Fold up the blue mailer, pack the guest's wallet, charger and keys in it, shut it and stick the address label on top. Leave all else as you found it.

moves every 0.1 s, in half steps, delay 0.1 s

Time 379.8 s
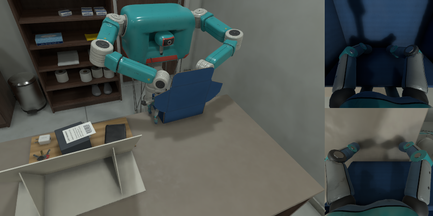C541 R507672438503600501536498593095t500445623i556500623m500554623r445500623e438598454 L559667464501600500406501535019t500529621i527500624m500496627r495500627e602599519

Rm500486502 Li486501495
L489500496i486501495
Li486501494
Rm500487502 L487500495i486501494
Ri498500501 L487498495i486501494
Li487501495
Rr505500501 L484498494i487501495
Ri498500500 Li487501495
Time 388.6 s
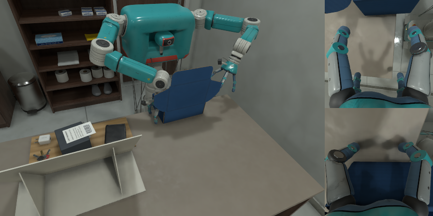C541 R507672438503600500536499593098t500445623i555500623m500557623r445500623e438597454 L590644475467590471411481542126t500573623i573500623m500427623r427500623e636592558

L486500428
L458498459
Rm500497501r504500501 L447498494
Rm500497502 L448498525
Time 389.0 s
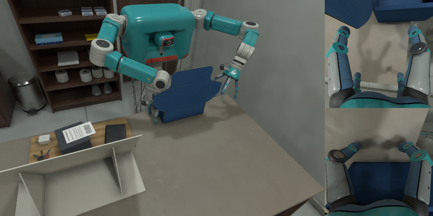C541 R507672438502600501536499593098t500445623i555500623m500557622r445500623e438597454 L587644464467590471411480541126t500573623i573500623m500427623r427500623e631594547

Rm500496502 L454500544
Rr504500502 L453500548
L451500543
Rm500495502 L445500528e498492496
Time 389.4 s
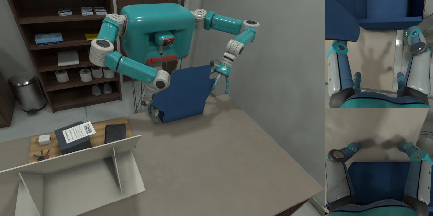C541 R507672438503600501536498593098t500445623i555500623m500556623r445500623e438597454 L576644473467590470411481541126t500573623i573500623m500427623r427500623e632593549

L439498515e486492478
Rr504500501 L441498499e479496467
Rm500494501 L447498488
L464500487
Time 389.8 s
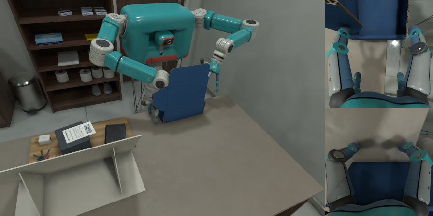C541 R507672438503600501536498593097t500445623i555500623m500556623r445500623e438596454 L564644475467590470411481541126t500573623i572500623m500427623r427500623e630592546

L485498491
L514492512i502500500
Rm500493502 L534482533
L551466552i502500499
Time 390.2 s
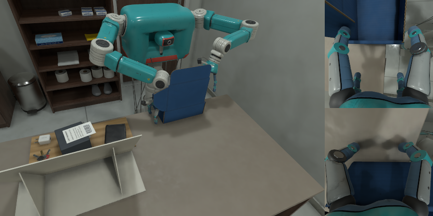C541 R507672438503600500536499593097t500445623i555500623m500556623r445500623e438597454 L563643476467590470411481541126t500573623i572500624m500427623r427500623e629592544

Rr505500501 L552452560
Ri499500500m500492502 L543448555
Rm500492501 L532452543
L518470523i499500500
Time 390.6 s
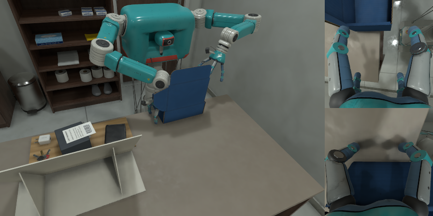C541 R507672438503600501536498593097t500445623i555500623m500556623r445500623e438597454 L573633488467589470411481541126t500573623i573500623m500427623r427500623e636586558

Rm500491501 L508488508i499500500
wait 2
Rm500490502
hold
L500500496
Rm500489502
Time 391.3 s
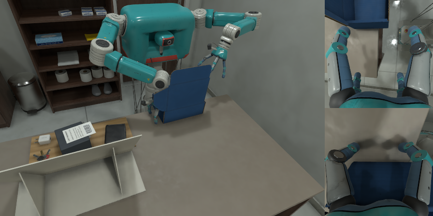C541 R507672438503600501536498593097t500445623i555500623m500556623r445500623e438597454 L575631490467590471411481541126t500573623i572500623m500427623r427500623e637584562

hold
hold
L482504488506500493500t500491500i492500500m500508500r508500500
Rm500488502 L459508476512500486500t500487500i487500500m500512500r513500500
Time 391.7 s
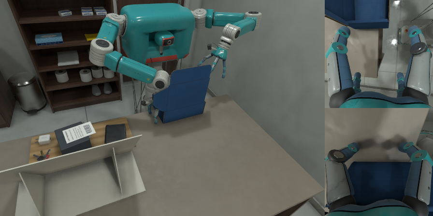C541 R507672438503600501536498593097t500445623i555500623m500556623r445500623e438597454 L574631490467590471411481541126t500572623i572500623m500427623r427500623e637584562

Rm500488501r506500500 L432514464520498476500t500488500i488500500m500511499r512500500
L415520454527498471500t500492500i490500500m500510499r511500500e413484365
L404522450528498468500t500494500i495500500m500504500r505500500e389482363
L406524449526498469500t500497500i499500500m500501500r501500500e376488379
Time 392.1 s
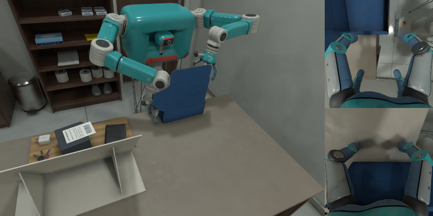C541 R507672438503600501536498593097t500445623i555500623m500556623r445500623e438597454 L559635482484598486408490538102t500558623i557500623m500442623r443500623e626582541

Rm500487502 L414524441520498476500t500499501i488500500m500513500r512500500e375498402
Ri499500501r506500501 L425524432513498484500t500503500i499500500m500503500r502500500
L441528425t500498500i494500500m500506500r506500500
L461538425501500497500t500498500i504500500m500496500r496500500
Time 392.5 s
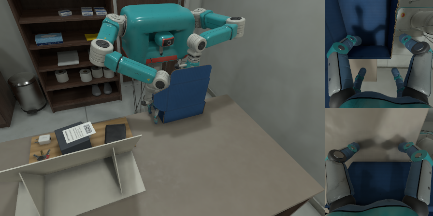C541 R507672438503600501536498593097t500445623i555500623m500556623r445500623e438597454 L542640470500600499407500536095t500557624i551500623m500449623r449500623e599581519

L489560435t500498500
Rm500486501 L510576448
L519582463
Rr506500502 L518582475
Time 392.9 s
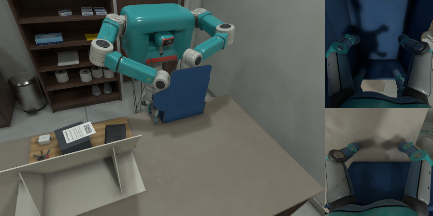C541 R507672438503600501536498593097t500445623i555500623m500556623r445500623e438597454 L541654457501600500407501536095t500555623i554500623m500446623r446500623e586590513

L514574483
L510564489
L506548493
Rm500485501 L503534497
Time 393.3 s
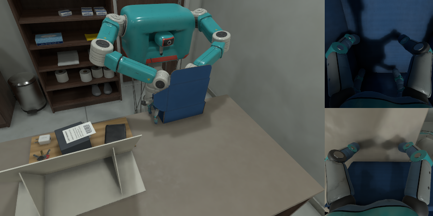C541 R507672438503600501536498593097t500445623i555500623m500556623r445500623e438597454 L543669454501600500407501536096t500555623i554500623m500445623r445500623e584599512

Ri500500501 L499522498
L500526500
L500528500
Lr502500501
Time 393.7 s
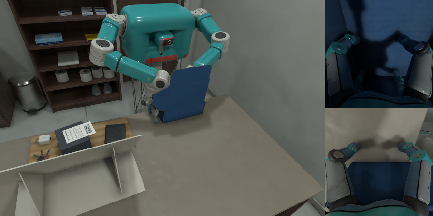C541 R507672438503600500536499593096t500445623i554500623m500555623r445500623e438597454 L544670454501600499407501536096t500555623i554500623m500445623r444500622e583601512

Li502500500
Rm500485501
R492526501t500495500i505500500m500490502r501500501
R491512504t500487500i516500500m500500504r491500502
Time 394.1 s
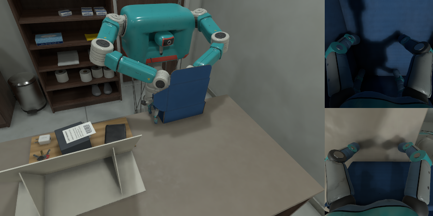C541 R507672438503600500536499593097t500445623i554500624m500555623r445500623e438597454 L544670454501600499407501536096t500555623i554500623m500445623r444500622e583601512

R490494507t500486501i523500498m500506505r483500501 Lr503500502
R489466509i516500498m500512503r482500499 Li503500501
R490438511t500493499i504500499m500513499r491500498
R485412515t500496499m500509497
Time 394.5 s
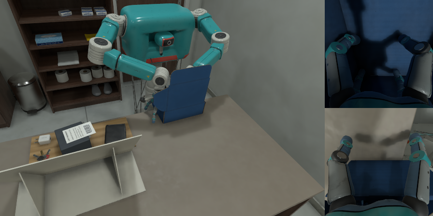C541 R505667440501600500536499593121t500430624i576500622m500565627r427500624e437595454 L543670453501600499407501536096t500555623i553500623m500445623r444500623e583601512

R478406514500500500500t500498499m500506496 Li504500501r504500502
R463418505501500493500r500500499e445450509 Lr505500502
R445438493504498483500m500503498 Li505500501
R421464479504498470500
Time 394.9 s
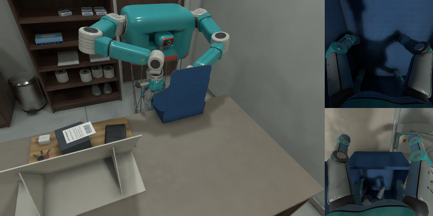C541 R499649443504600500536498593126t500428623i573500623m500571624r427500623e428584455 L543670453501600499407501536096t500555623i553500623m500445623r444500623e583601512

R405484467505498461500
R400492460505496456500 Li506500501m500501501r506500502
R407492457506496458500 Lt500500499m500501500
R440494441504498470500 Lr507500501
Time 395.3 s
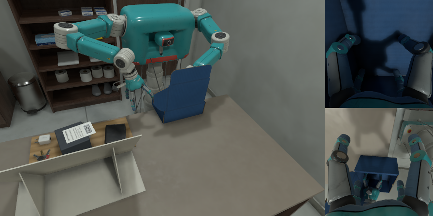C541 R480645436533594504531485594126t500428623i573500623m500572623r427500623e401584463 L543670453501600499407501536096t500555623i553500623m500445623r443500623e583601512

R478498424503498481500e494510502 Li507500500
R522500430 Li507500500r508500501
R548500451499500498500 Lt500500501i508500500m500499500
R557502491
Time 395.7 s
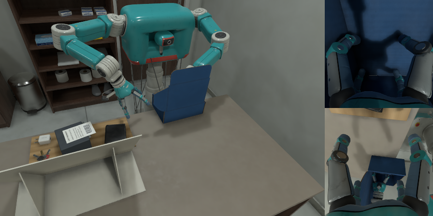C541 R478644423544590506528480594126t500428623i573500623m500572623r427500623e396587465 L543670453501600499407501536095t500555622i553500623m500446623r443500622e583601512

R551502528 Lr509500502
R529500551 Li509500500
R506500559
R500500561 Lr510500502
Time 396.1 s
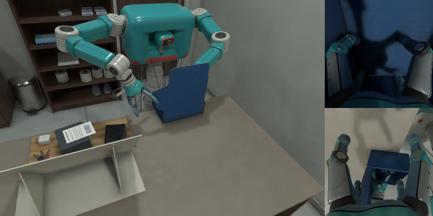C541 R486644430544590505529481594126t500428623i573500623m500572623r427500623e401588463 L543670453501600499407501536096t500555623i553500623m500446623r444500623e583601512

R507500562 Li510500500
R523500558e501486502
R535500550 Lm500498500r511500502
R542500536r500500501 Li511500500
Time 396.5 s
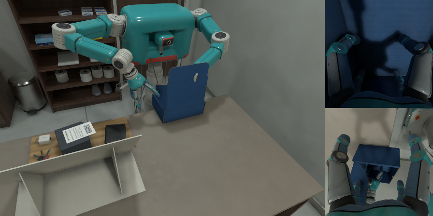C541 R488644442544590505529481594126t500428623i573500623m500572623r427500623e398585465 L543670453501600499407501536096t500555623i553500623m500446623r444500623e583601512

R541500524r500500501 Lr511500502
R528500510 Lt500499499i511500499r511500502
R510498502 Lm500501500r511500502
R474492496 Li511500499m500501500r511500502
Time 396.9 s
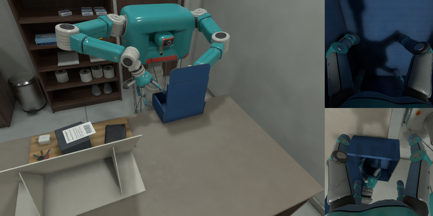C541 R495644447544590505529481594126t500427623i573500623m500572623r428500624e402585462 L544670454501600499407501536096t500554623i554500623m500444623r444500623e583601512

R443482494r499500499 Lt500501500
R425464498r498500499
R422450501 Li511500499r512500502
R434450503
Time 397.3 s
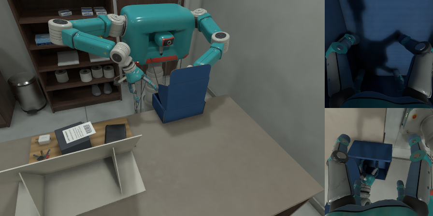C541 R483638447544590505528481594126t500427623i573500623m500572623r428500624e393583468 L544670454501600499407501536096t500555623i554500623m500445623r445500623e583601512

R451458502 Li511500499
R473474499r501500500
hold
hold
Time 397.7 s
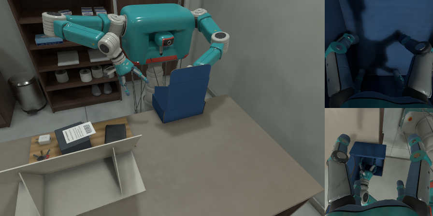C541 R474631448544590505528481594126t500427623i573500623m500572623r428500623e385578476 L544670454501600499407501536097t500555623i556500623m500445623r445500623e583601512

hold
hold
Rr499500500
R501502493 Li509500500m500501500
Lr512500502
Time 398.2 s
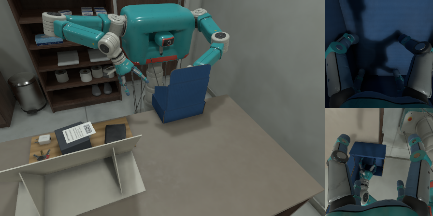C541 R474631448544590505528481594126t500427623i573500623m500572623r427500623e385578476 L544670454501600499407501536097t500555623i556500623m500445623r445500623e583601512

R502502495
hold
hold
R498496512500500509500 L498524501498500501500t500503500i512500499m500496500r509500502
R497492529499502518500 L496520500495500498500t500512500i522500497m500488500r499500504
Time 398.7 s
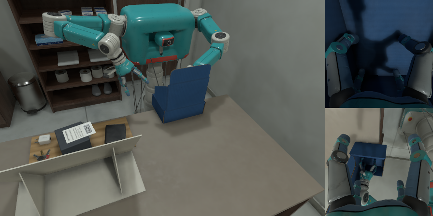C541 R474631448544590505528481594126t500427623i573500623m500572623r427500623e385578475 L544670454501600499407501536096t500555623i556500623m500446623r445500623e583601512

R498486551497502529500e519476489 L488512498490500498500t500515501i529500494m500482500r491500504
R497482564497502538500e531474480 L484504498486500497500i526500493r487500503
R496480571496504541500e542472475 L482500499481500497500i520500492m500488498r484500499
R494480568495504539500 L487496499481498497500t500503499m500490497r487500496
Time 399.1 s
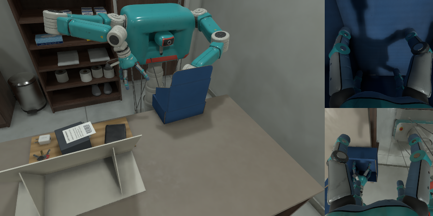C541 R473629458525597503533488594126t500427623i573500623m500572623r427500623e389574473 L542669454504600496407505537124t500570624i574500623m500433625r438500627e582599512

R494482557496502532500 L491490500481498495500m500492497r492500496
R496488541499502522500 L494488501480500493500t500503499i502500498r494500497
R497494523499502513500 L496486502480500493500i493500503
L497488503480500493500i489500505m500499499r501500500
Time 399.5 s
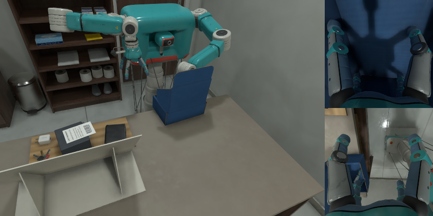C541 R471625469502600500536499593126t500427623i573500623m500572623r427500623e397569469 L540668453508598484408513536126t500573623i585500617m500424622r425500623e584597512

R499498503 L497490503482500493500i491500505m500503501
L499490503483500492500i494500503r503500501
L503490497487500495500m500503501
L505494487490500498500
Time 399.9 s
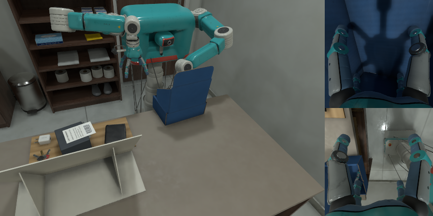C541 R471625470500600500537500593126t500427623i573500623m500572623r427500623e399569468 L540666453513595471409523533126t500573623i575500623m500425622r427500623e586593512

L511498471495500498500
L517498458
L519498453
L521498452500502500500
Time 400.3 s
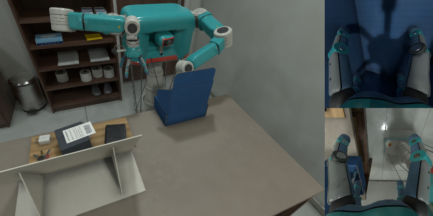C541 R471625470500600500537500593126t500427623i573500623m500572623r427500623e399569468 L542665447514593467409526532126t500573623i573500623m500427623r427500623e585594512

L520498450
L520496450
L514494461
L511490476
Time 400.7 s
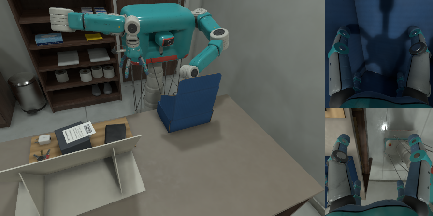C541 R471625470500600500537500593126t500427623i573500623m500572623r427500623e399569468 L546665436514593467409526533126t500573623i572500624m500427623r427500623e580597511

L504488494
L497488508
hold
hold
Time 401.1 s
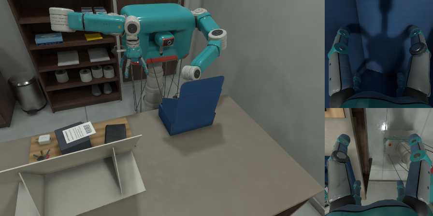C541 R471625470500600500537500593126t500427623i573500623m500572623r427500623e399569468 L547664434514593467409526533126t500573623i572500623m500427623r427500623e578596511

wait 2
L499496503
R501496506 L500496504
R500496509 L500494504
hold
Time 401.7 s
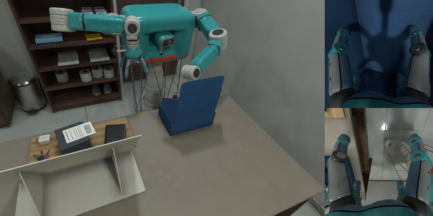C541 R471625471500600500537500593126t500427623i573500623m500572623r427500623e399569468 L547663434514593466409526533126t500573623i572500623m500427623r427500623e579596511

hold
L497498503500502500500
hold
L499494503
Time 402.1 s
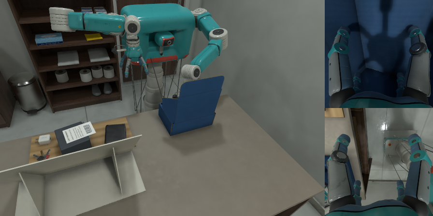C541 R471625471500600500537500593126t500427623i573500623m500572623r427500623e399569468 L547663435514593466409526534126t500573623i572500623m500427623r427500623e579596511

L501480502503500501500
L500460504505500502500
L501436506511498504500
L502422514513498505500
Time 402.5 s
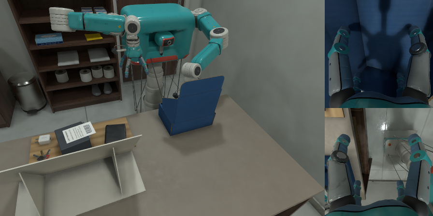C541 R471625471500600500537500593126t500427623i573500623m500572623r427500623e399569468 L547659435513594468409524534126t500573623i572500623m500427623r427500623e580594511

L510420528513500505500
L516432547511500504500
L528448569511500504500
L535462585511500504500
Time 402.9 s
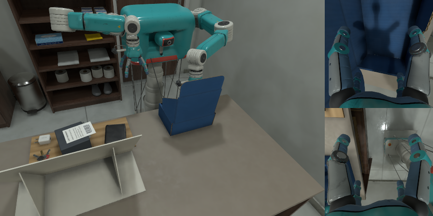C541 R471625471500600500537500593126t500427623i573500623m500572623r427500623e399569468 L549644441510597477408518536126t500573623i572500623m500427623r427500623e585585513

L539470594508500503500
L540474598508498503500
L540476598508498503500
L538476599508500503500
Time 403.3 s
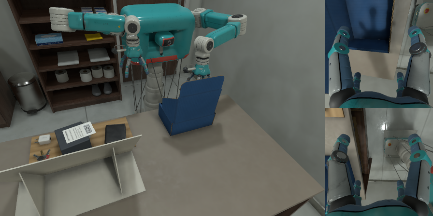C541 R471625471500600500537500593126t500427623i573500623m500572623r427500623e399569468 L557637460507598482408513536126t500573623i572500623m500427623r427500623e603578521

L538476599508500503500
L541476600510500502500
L541476600510500502500
L541476600508500503500
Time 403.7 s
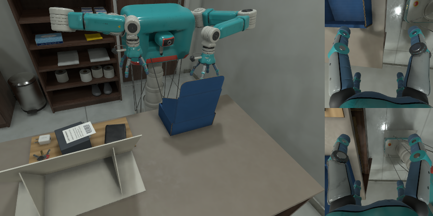C541 R471625471500600500537500593126t500427623i573500623m500572623r427500623e399569468 L565633481505599487408510537126t500573623i572500623m500427623r427500623e618574534

L538476599508498503500
L538476597508498503500e543478579
L539476596508500503500
L539474596508500503500
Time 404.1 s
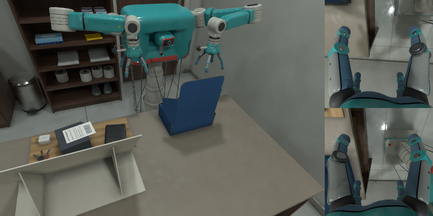C541 R471625471500600500537500593126t500427623i573500623m500572623r427500623e399569468 L574628502503600492407506537126t500573623i572500623m500427623r427500623e629570551

L538476593510500502500
L533480582508500503500
L524484560505500502500
L514490538
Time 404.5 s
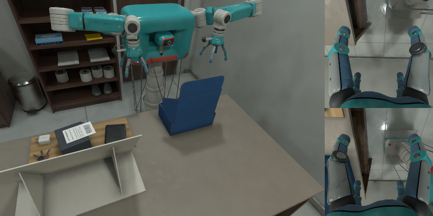C541 R471625471500600500537500593126t500427623i573500623m500572623r427500623e399569468 L582623522501600498407501537126t500573623i572500623m500427623r427500623e636567571

L505494517
L502496504502500499500
hold
hold
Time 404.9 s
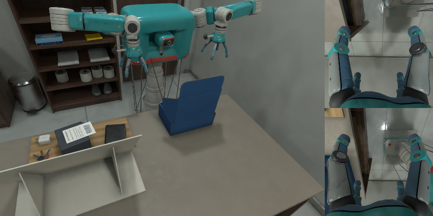C541 R471625471500600500537500593126t500427623i573500623m500572623r427500623e399569468 L584622527500600499407501537126t500573623i572500623m500427623r427500623e637567576

B500500499
B502500492
B504500480
R498498501 B507500465
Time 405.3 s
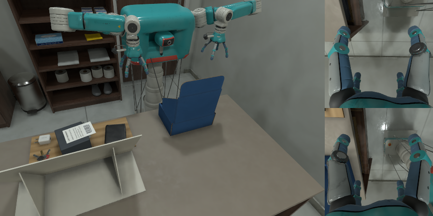C541 R471625471500600500537500593126t500427623i573500623m500572623r427500623e398569468 L584622526501600499407501538126t500573623i572500623m500427623r427500623e637567575

B509499453
L497498499 B511497444
B513496436
R498498501 L499498498 B515494431
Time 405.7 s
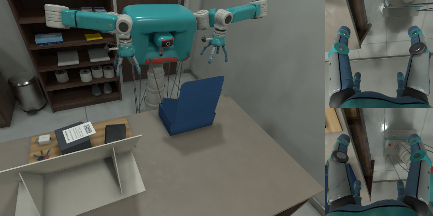C541 R461625472500600500549500587126t500427623i573500623m500572623r427500623e388569478 L579622512500600499413501549126t500573623i572500623m500427623r427500623e639567554

L499498498 B517492430
B517490433
B517488438
B516486444
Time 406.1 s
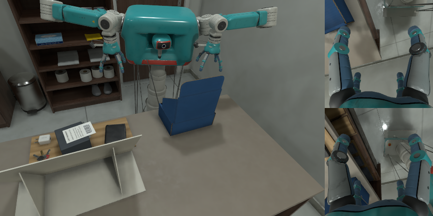C541 R442625477500600500568500573126t500427623i573500623m500572623r427500623e373569501 L567622487500600499427501569126t500573623i572500623m500427623r427500623e635567513

B516483451
B515481458
B514480465
L501498502 B513478476
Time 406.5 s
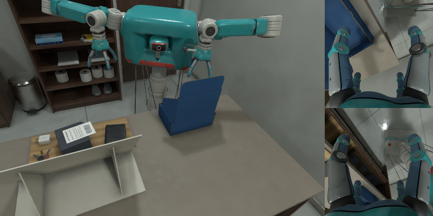C541 R428625485500600500582500557126t500427623i573500623m500572623r427500623e365569522 L552622469500600499443501582126t500573623i572500623m500427623r427500623e624567480

R500496500 B511477488
L501498502 B507476501
hold
R504496505 B503475512
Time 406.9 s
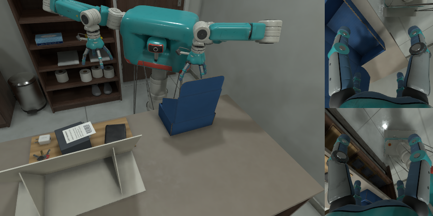C541 R422625486500600500586500550126t500427623i573500623m500572623r427500623e363569529 L545623460500600499450501587126t500573623i572500623m500427623r427500623e617567466

L502496506 B504476517
B505476530
B505476544
R501498502500498500500 B506477555
